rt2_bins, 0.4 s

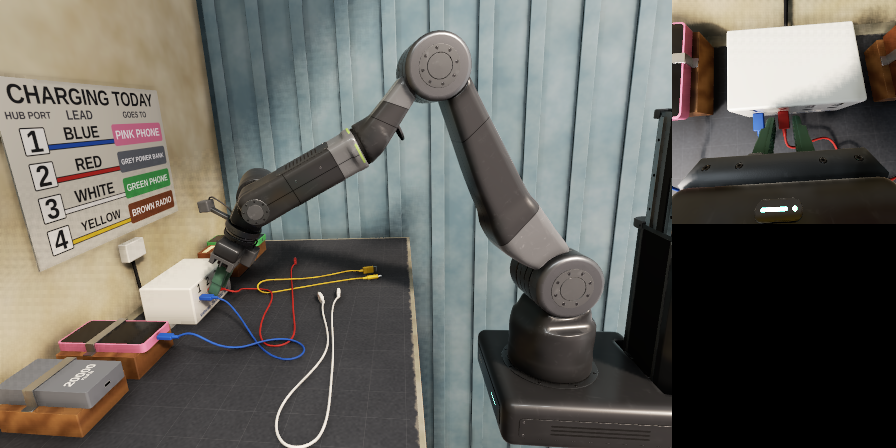R 710 25 55, 51 -3 -86, 0 -100 3, 24. Base. Camera 329 733 371, 17 -95 -26, -99 -16 -7

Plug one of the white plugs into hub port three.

0 102 124 147 129 130 107 214 128 128 128
